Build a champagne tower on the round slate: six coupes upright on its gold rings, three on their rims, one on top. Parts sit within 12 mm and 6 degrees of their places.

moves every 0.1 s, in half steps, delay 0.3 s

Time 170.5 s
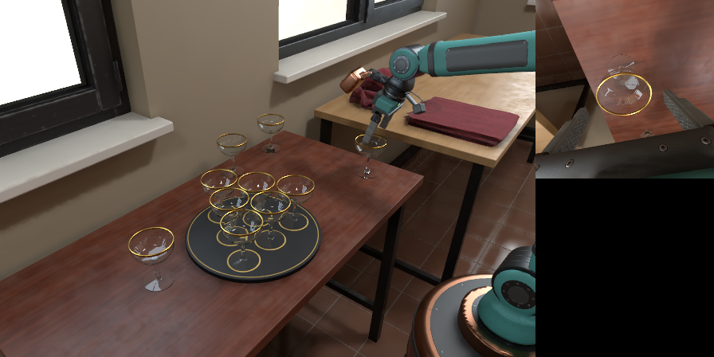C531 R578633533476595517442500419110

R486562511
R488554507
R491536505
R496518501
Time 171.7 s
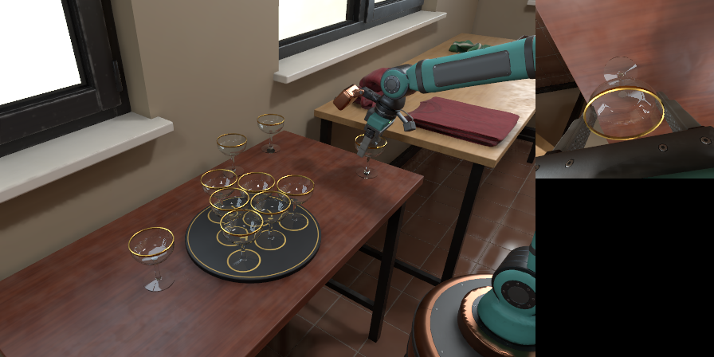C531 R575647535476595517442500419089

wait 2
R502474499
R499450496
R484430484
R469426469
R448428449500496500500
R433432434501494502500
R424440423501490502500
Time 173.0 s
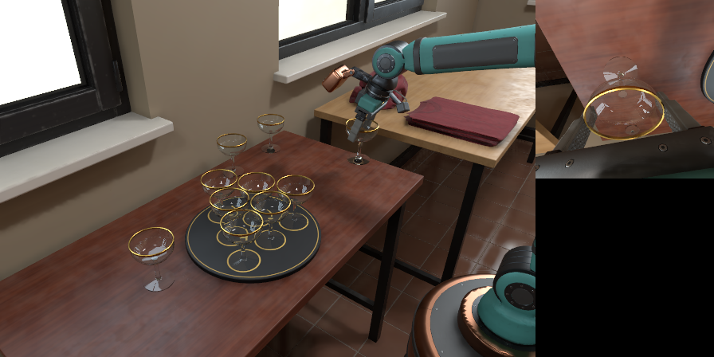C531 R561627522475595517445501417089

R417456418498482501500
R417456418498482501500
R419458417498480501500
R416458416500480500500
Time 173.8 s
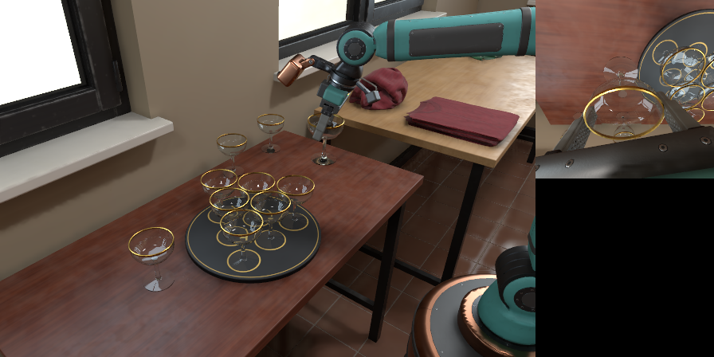C531 R531612492472595511465501406089

R416476416498486501500
R422488421498488501500
R433498431498490501500
R448506447
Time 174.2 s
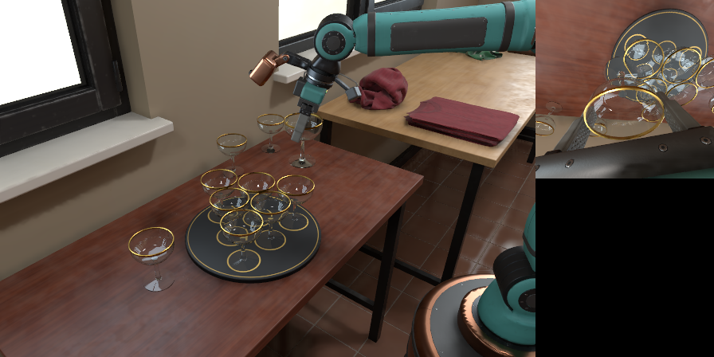C531 R517606479472595508474501403089

R465510464
R482508481
hold
hold
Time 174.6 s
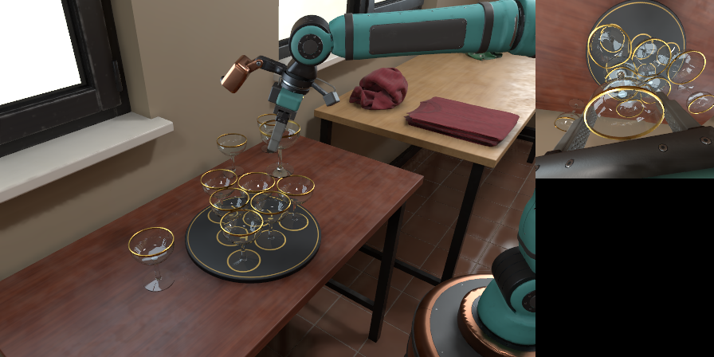C531 R504606466471595506480501402089

hold
hold
hold
R506496501
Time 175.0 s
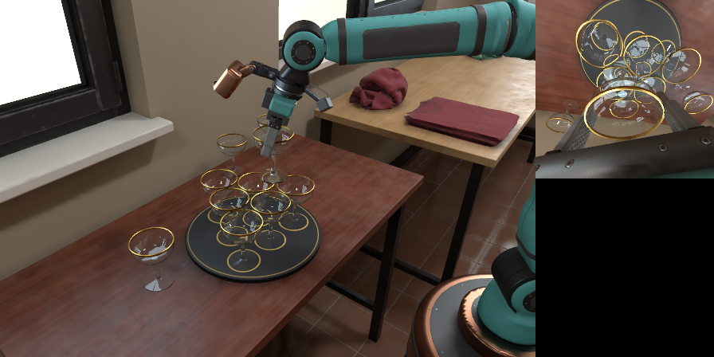C531 R501607464471595506480500402089

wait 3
R503514500
R503530500
R503540500
R504536499
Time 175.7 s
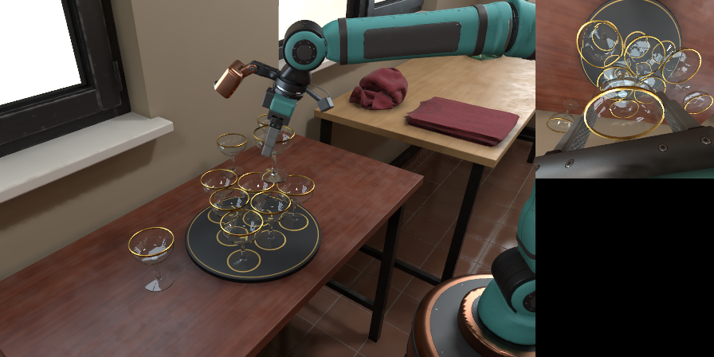C531 R502607464471595506480500402089

R504526499
R504516499
hold
R503500500
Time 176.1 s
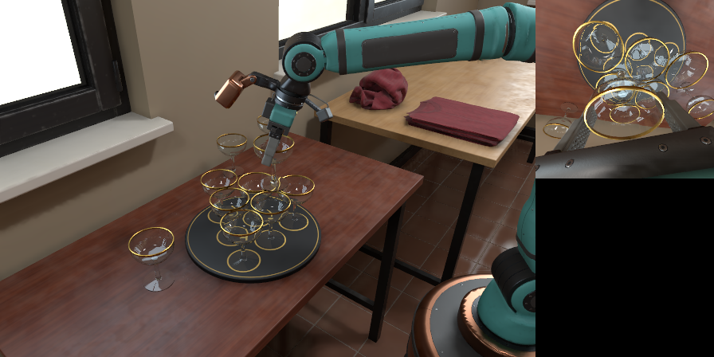C531 R502614464471595506480500402089

hold
hold
R503500500500500500517
hold
hold
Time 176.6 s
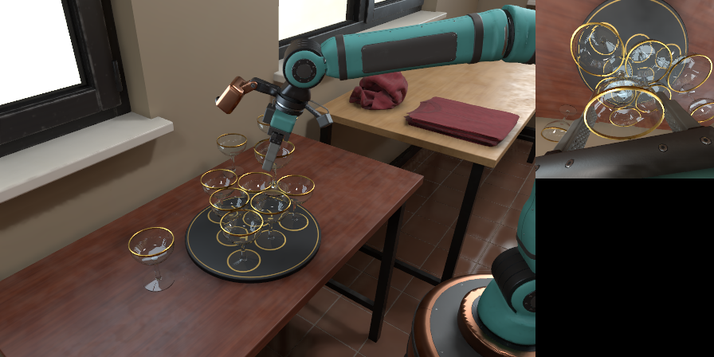C531 R502616464471595506480500402089

hold
R503482500
R503456500
R499434498501500502504
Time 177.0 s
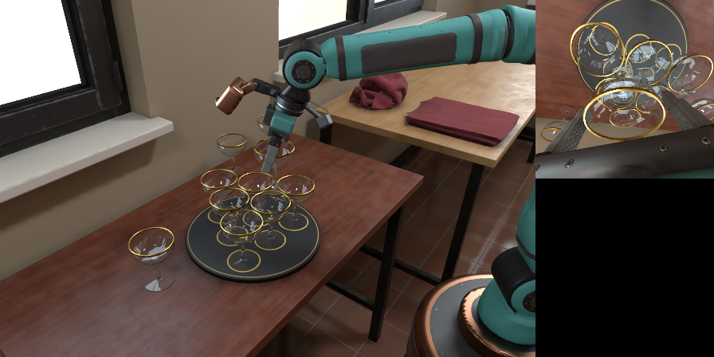C531 R502617464471595506480500402106

R493430495
R474438485
R449446472500496500500
R423466457500492503500
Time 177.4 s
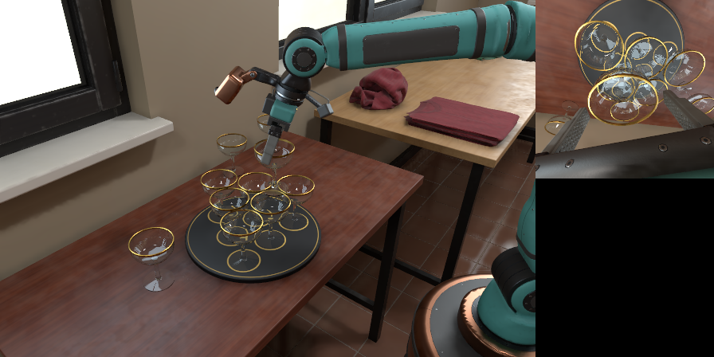C531 R501607463470595506480500402110

R406494445501488504500
R401522436501486504500
R404538431499484506500
R408548428499482506500
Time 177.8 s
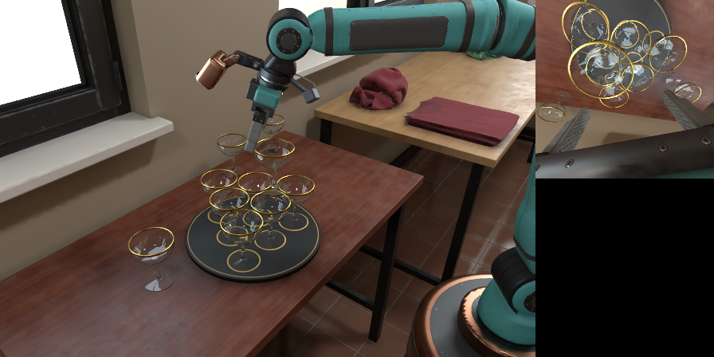C531 R489601457469595505484500401110

R413554426499480508500
R415558425501480507500
R418560425499482508500
R418560425498482507500
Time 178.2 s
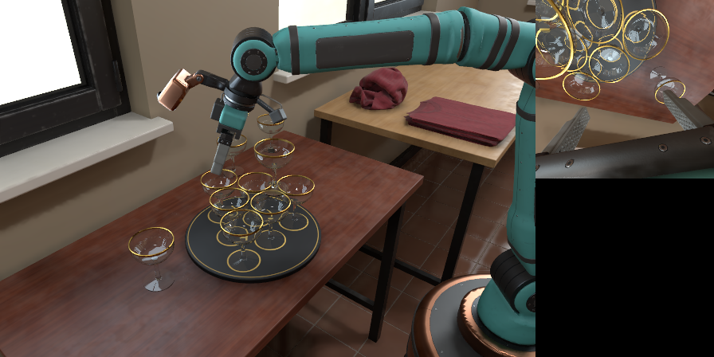C531 R471609444466594502495501400110

R419562427498484507500
R424562433499486506500
R432558439499488506500
R447550451
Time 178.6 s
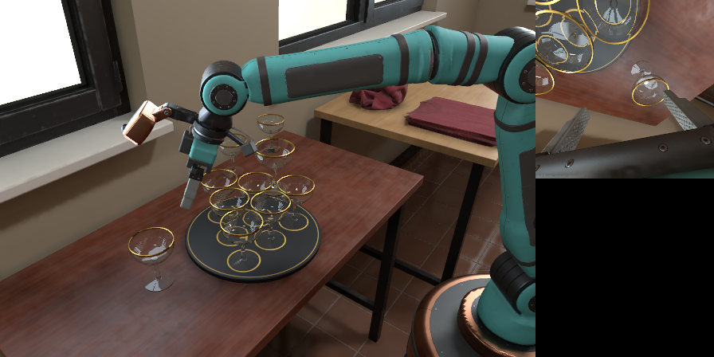C531 R456621430463593498507500400110

R461540465
R477524478
hold
R500500497
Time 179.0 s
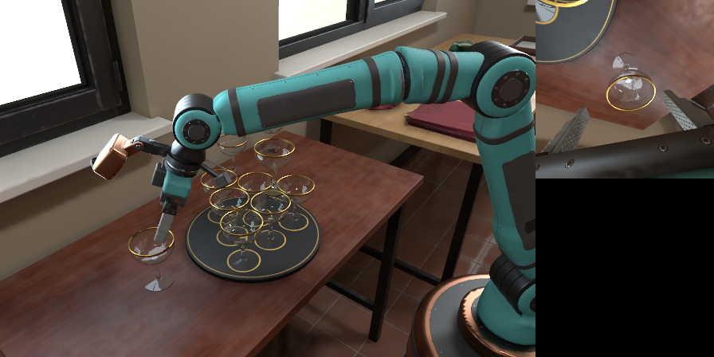C531 R444631421461592496512500401110

hold
hold
hold
R496514498500498500500
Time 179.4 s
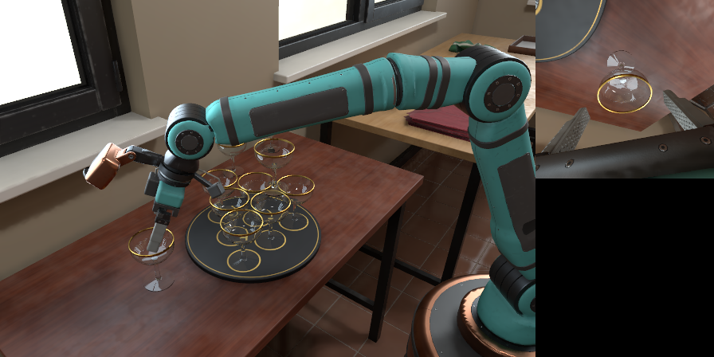C531 R443633419461592495512500401110

R487534497
R476556496
R473560496
R479552497
R487534497
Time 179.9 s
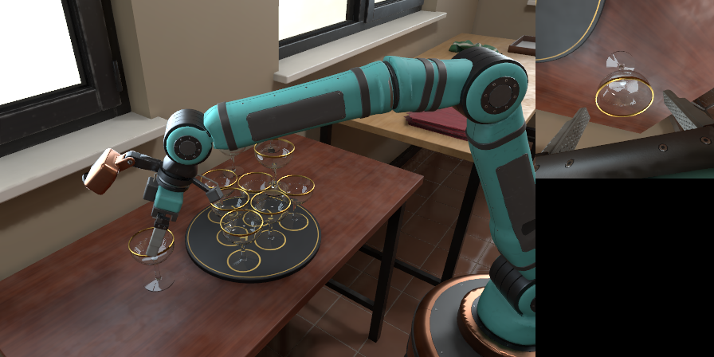C531 R440639419461592495513500401110

R496516498
hold
hold
R503494500500500500475
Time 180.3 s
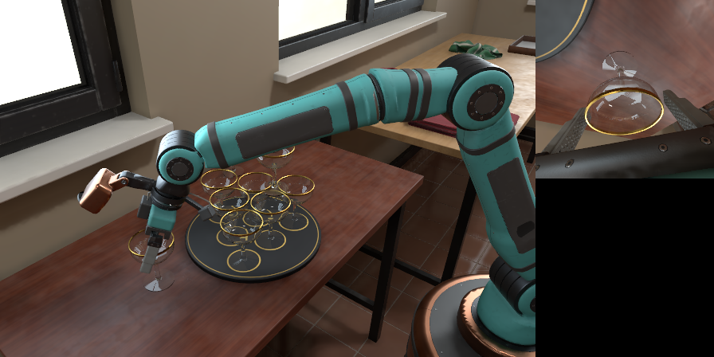C531 R437647418461592495513500401110

hold
hold
hold
hold
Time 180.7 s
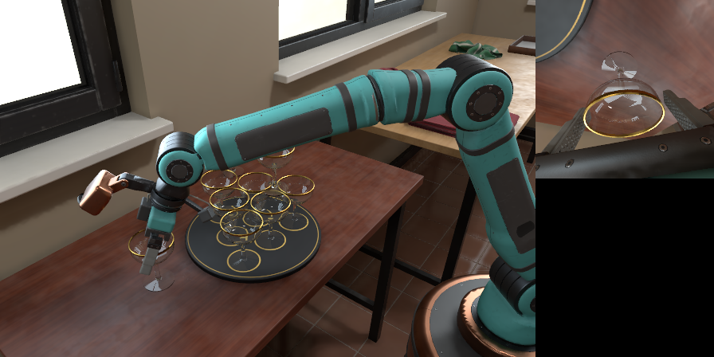C531 R437647418461592495513500401100

R503496500500500500493
R503496500500500500504
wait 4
R502474499
R504448502
R515420509
R529406520
R548398533498498501500
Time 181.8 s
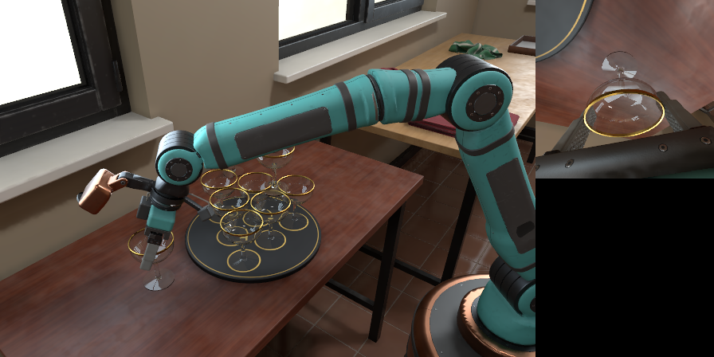C531 R437645418461592495513500401091

R562396544498496501500
R574402553500494500500
R581406555500494500500
R589412554500494500500
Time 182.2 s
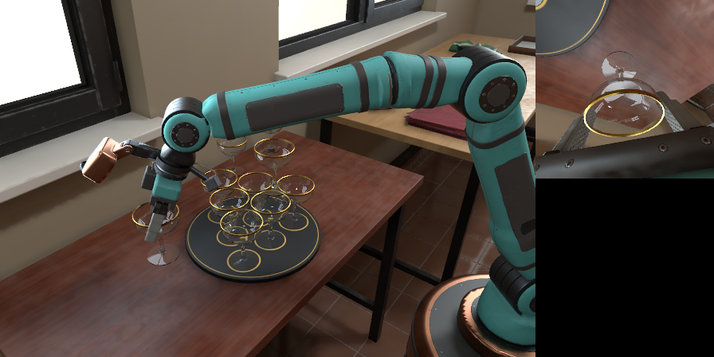C531 R444627424461592494514500401091

R597418552500492500500
R606432550502492499500
R612446545502494499500
R608468540500496500500
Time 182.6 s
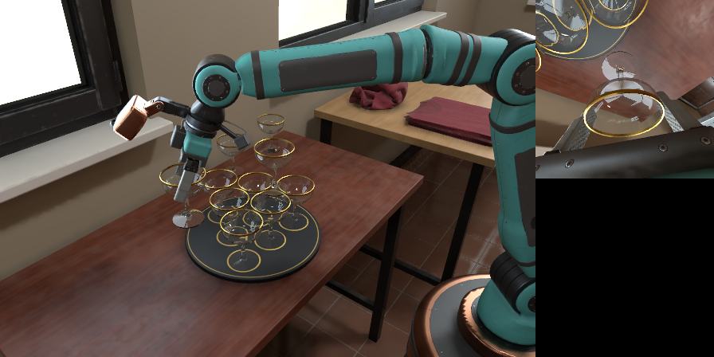C531 R457613433461592493517500402091

R599486535500496500500
R576504526
R554514518
R529512507
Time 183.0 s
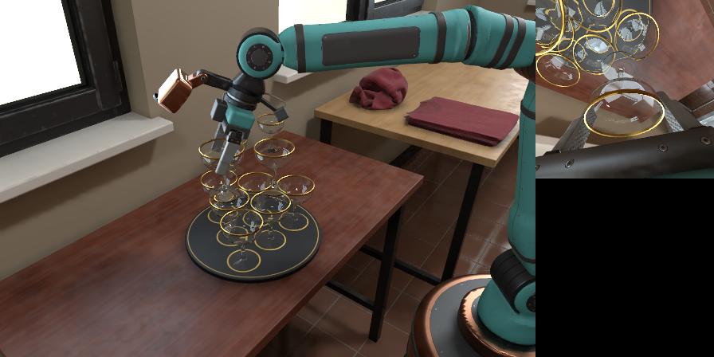C531 R479604441461592491522500402091

hold
hold
R503496500
hold
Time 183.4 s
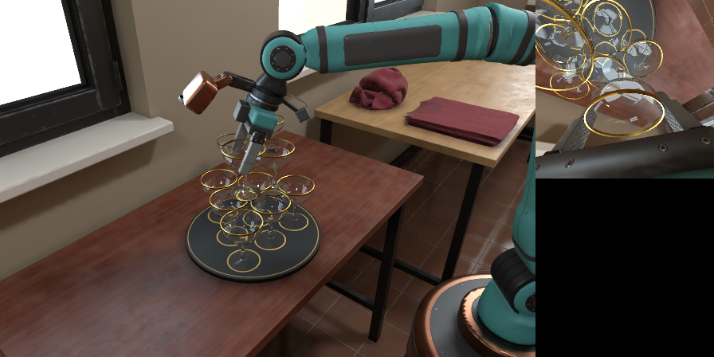C531 R485607444462592491522500403091

R504498502
R506512501
R506530501
R506540501
R504536499
R504526499
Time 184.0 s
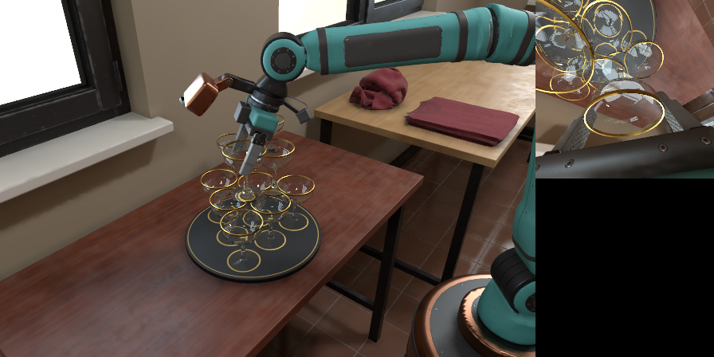C531 R486610444462592491522500403091

R504514499
R503506500
hold
hold
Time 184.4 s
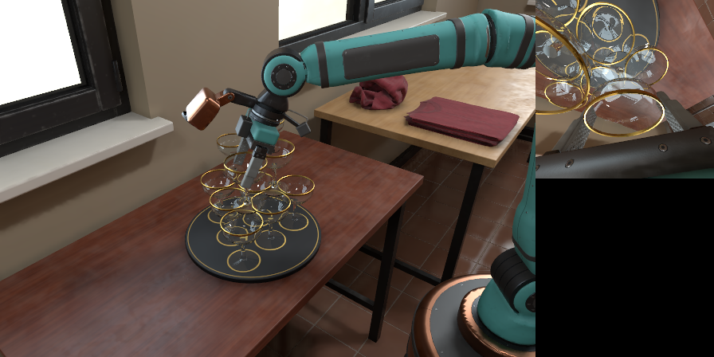C531 R486616444462592491522500403091

R503498500500500500515
hold
hold
hold
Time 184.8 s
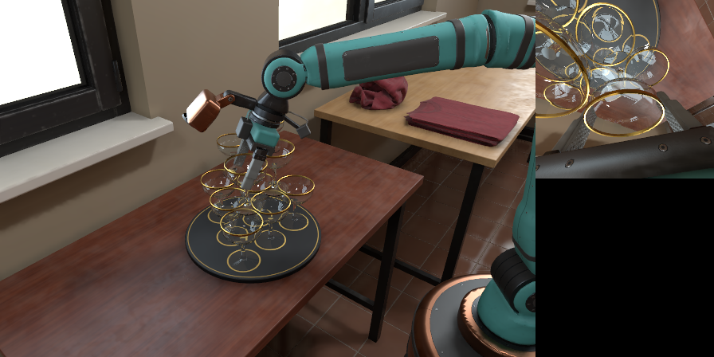C531 R486616444462592491522500403094

R503482500
R503456500
R503436503500500500504
R501428507
R498428523
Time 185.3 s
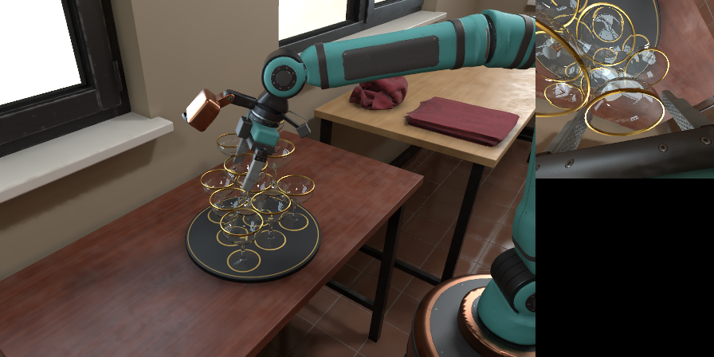C531 R486613444462592491522500403106

R493424542501498502500
R489438571
R485466598500496500500
R482502616500494500500
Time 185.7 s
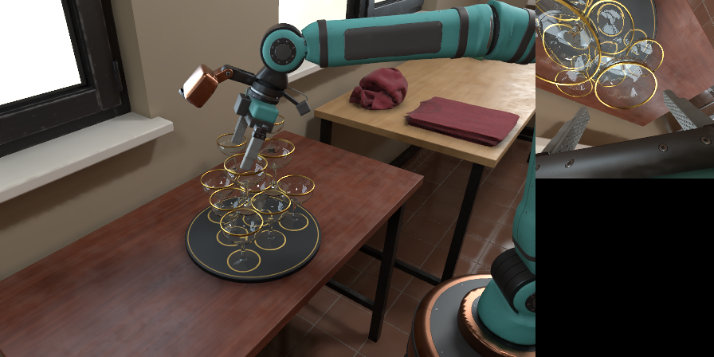C531 R485600448462592491523500403110

R481528622500494500500
R485540621500494500500
R490544620500494500500
R491546621500492500500
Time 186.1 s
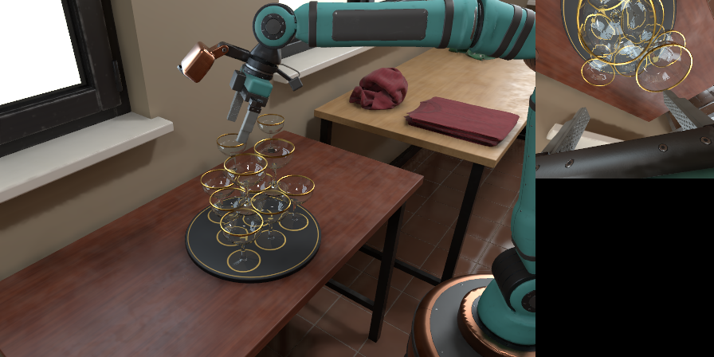C531 R482598464462592490525500403110

R494544622502492499500
R494544622502492499500
R495544620502492499500
R495546620501492502500
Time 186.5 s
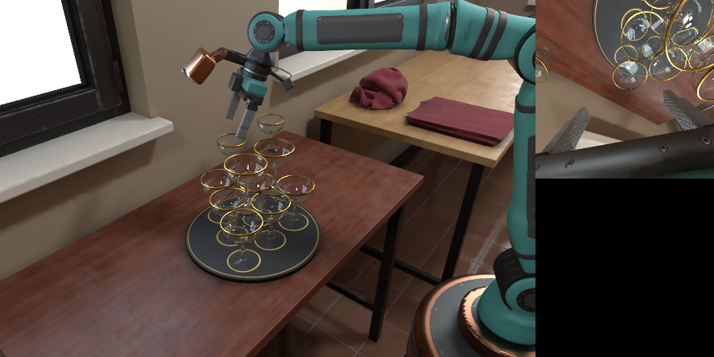C531 R479607489463592488531499405110

R494546619501492502500
R493550617500494500500
R492554616502494499500
R492558607502496499500
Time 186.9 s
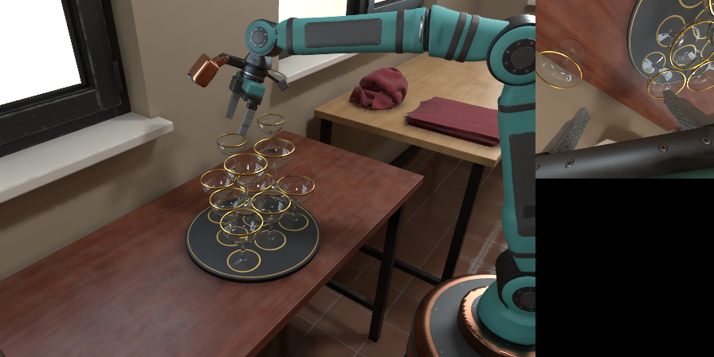C531 R478616511463592486536500407110

R495558595502496499500
R498550574
R499540555
R501526533501500502500
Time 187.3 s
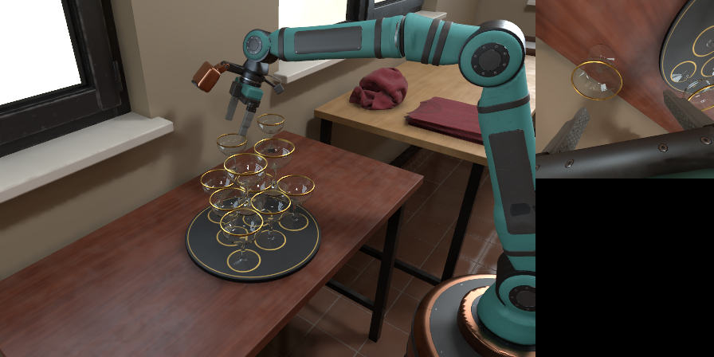C531 R476627531465592485539500408110

hold
hold
hold
hold
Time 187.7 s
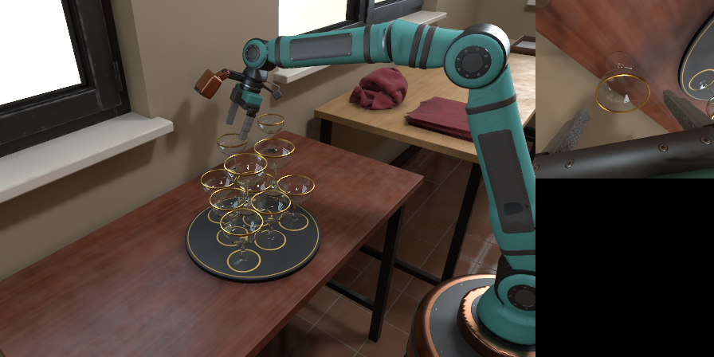C531 R475633539465592485539500408110

hold
R493516498
R485536494
R477556491
R478560489
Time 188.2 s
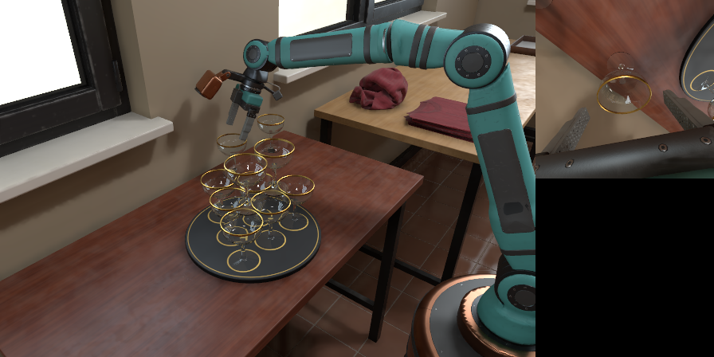C531 R475634539465592485539500408110

R482550491
R489536493
R496514495
R500504497
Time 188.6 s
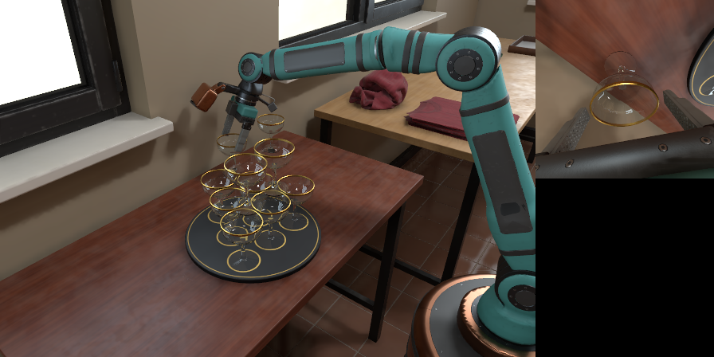C531 R471645537465592485539500408110

hold
R503498500500500500475
R503496500
hold
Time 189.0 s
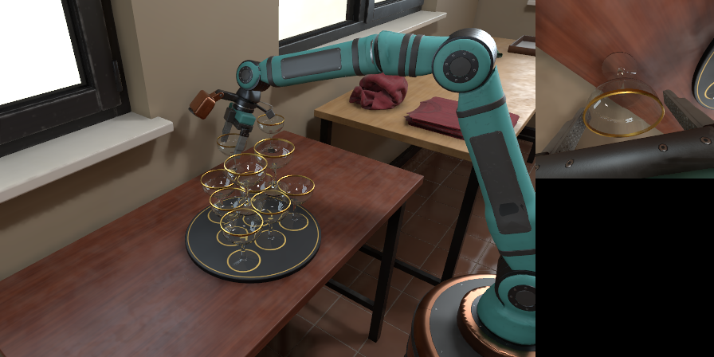C531 R470647537465592485539500408110

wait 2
R502496499500500500493
R502496499500500500504
hold
R503496500
hold
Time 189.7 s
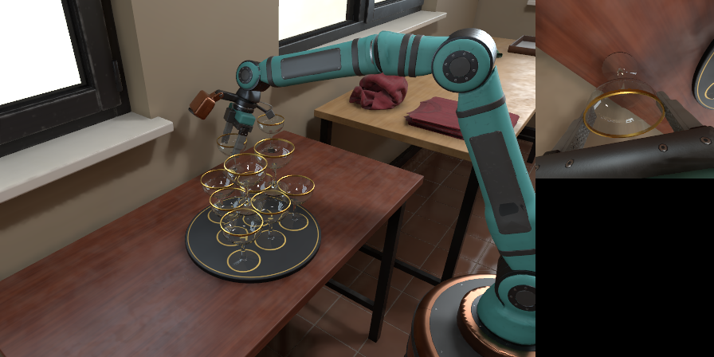C531 R470647537465592485539500408091

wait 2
R503472500
R503448497
R506420482
R508410462500504500500
R511408434500516500500
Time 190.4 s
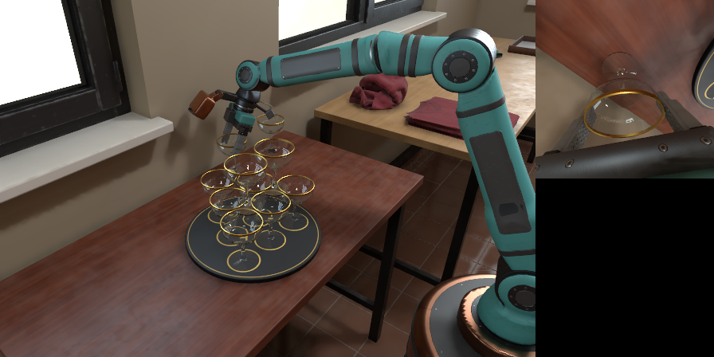C531 R470647537465592485539500408091

R512414417500528500500
R513424406501538502500
R515432408501542502500
R514438410500544503500
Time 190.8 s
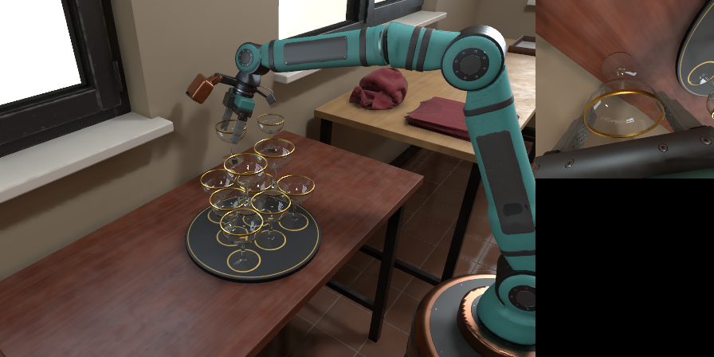C531 R471630529464593487534500406091

R515442415498542501500
R512444417500542500500
R512450417500542500500
R513452415500544500500
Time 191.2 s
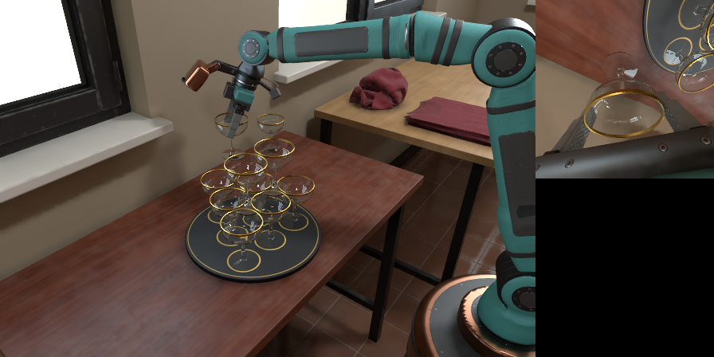C531 R473618512462592497508500400091

R514454410500544500500
R512458402500544500500
R512464395500542500500
R510478396500538500500
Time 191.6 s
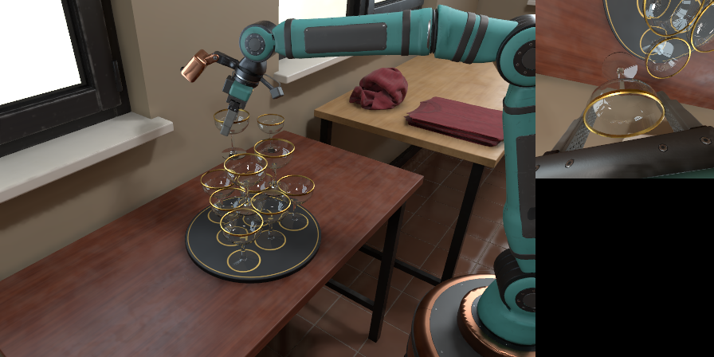C531 R475610497462592508480500402091

R511490403500530500500
R509506423500518500500
R507514445
R504510473
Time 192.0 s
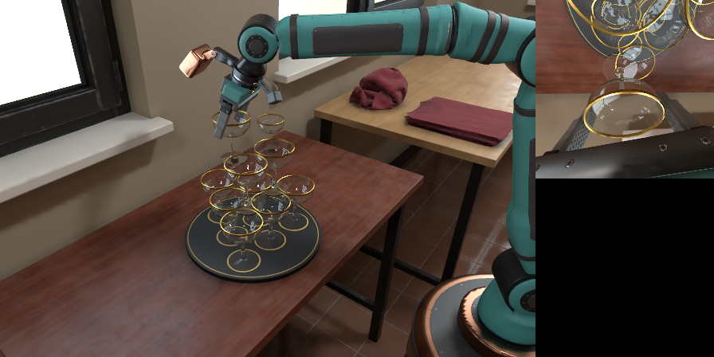C531 R476605480465592517458500409091

R504504489
hold
hold
R503496500500502500500
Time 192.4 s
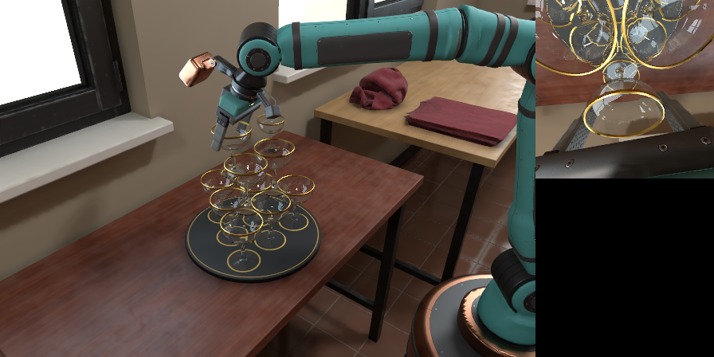C531 R477607469467592519451501413091

hold
hold
R504512499
R503530497
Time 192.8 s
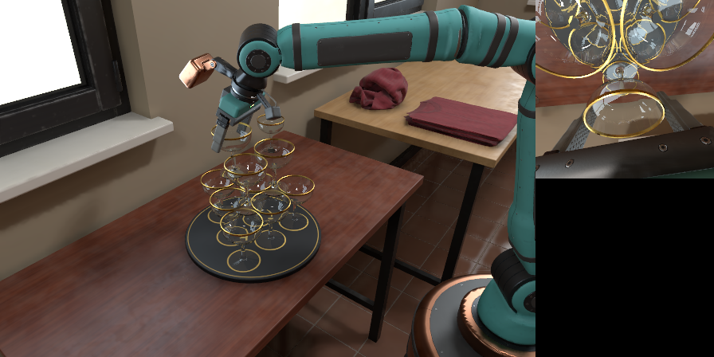C531 R477607469467592519450500413091

R503540497
R504538499
R504526499
R503516500
